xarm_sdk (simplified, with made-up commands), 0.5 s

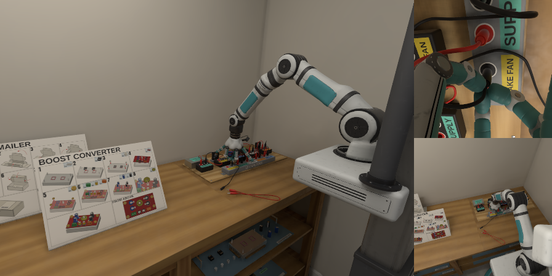R 689 -28 75, 12 -7 -99, -49 86 -12, 4, tips 0 -9 132, 110 -36 132, 8 10 133, -5 5 131, -109 -35 133. Base. Camera -201 865 570, 76 -59 -28, -61 -79 4
arm.set_servo_cartesian([689.4, -27.9, 75.3, -173.0, 3.8, -149.6])
arm.set_gripper_position(19)
arm.move_thumb(0.0, -9.2, 132.5)
arm.move_index(109.5, -35.7, 132.3)
arm.move_middle(7.8, 10.1, 132.8)
arm.move_ring(-4.9, 5.4, 131.4)
arm.move_little(-108.9, -35.2, 133.0)
base.move(0.0, 0.0, 0.0)

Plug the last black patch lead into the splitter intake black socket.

arm.set_servo_cartesian([688.0, -27.5, 52.7, -173.0, 3.7, -149.7])
arm.set_gripper_position(0)
arm.move_thumb(0.0, -3.5, 128.1)
arm.move_index(107.0, -34.9, 134.7)
arm.move_middle(3.0, 4.2, 128.3)
arm.move_ring(-2.1, 2.4, 128.5)
arm.move_little(-102.4, -33.5, 137.6)
base.move(0.0, 0.1, 0.0)
